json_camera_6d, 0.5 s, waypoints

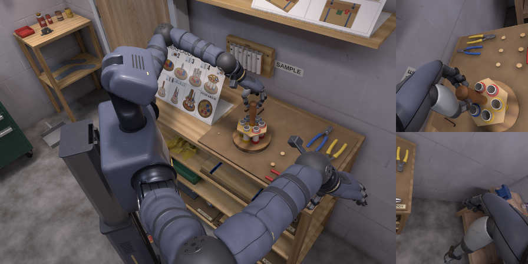R 350 177 770, 9 71 70, 96 -25 13, 96, tips 15 -12 123, 21 106 124, 4 106 125, -13 107 122, -28 104 102. L 224 -111 1200, 8 70 71, -100 5 7, 23, tips 16 -27 124, 24 -65 126, 6 -66 125, -10 -42 57, -21 -41 52. Base. Camera 1004, -9 -71 -70
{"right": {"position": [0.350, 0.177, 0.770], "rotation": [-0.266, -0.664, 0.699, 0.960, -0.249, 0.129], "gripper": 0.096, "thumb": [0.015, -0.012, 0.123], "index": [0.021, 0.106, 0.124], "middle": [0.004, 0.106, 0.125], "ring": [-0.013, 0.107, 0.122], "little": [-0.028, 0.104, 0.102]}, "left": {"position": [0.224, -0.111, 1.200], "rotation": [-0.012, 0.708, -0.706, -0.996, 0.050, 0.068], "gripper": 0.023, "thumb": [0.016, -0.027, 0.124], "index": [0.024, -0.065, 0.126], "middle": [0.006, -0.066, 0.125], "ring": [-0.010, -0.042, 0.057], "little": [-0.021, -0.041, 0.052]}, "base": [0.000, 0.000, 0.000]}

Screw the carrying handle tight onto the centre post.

{"right": {"position": [0.350, 0.177, 0.770], "rotation": [-0.265, -0.664, 0.699, 0.960, -0.249, 0.128], "gripper": 0.096, "thumb": [0.015, -0.012, 0.123], "index": [0.021, 0.106, 0.124], "middle": [0.004, 0.106, 0.125], "ring": [-0.013, 0.107, 0.122], "little": [-0.028, 0.104, 0.102]}, "left": {"position": [0.225, -0.112, 1.200], "rotation": [-0.738, 0.518, -0.431, -0.669, -0.482, 0.566], "gripper": 0.008, "thumb": [0.015, -0.041, 0.120], "index": [0.023, -0.057, 0.124], "middle": [0.006, -0.060, 0.123], "ring": [-0.010, -0.043, 0.056], "little": [-0.021, -0.041, 0.051]}, "base": [0.000, 0.000, 0.000]}
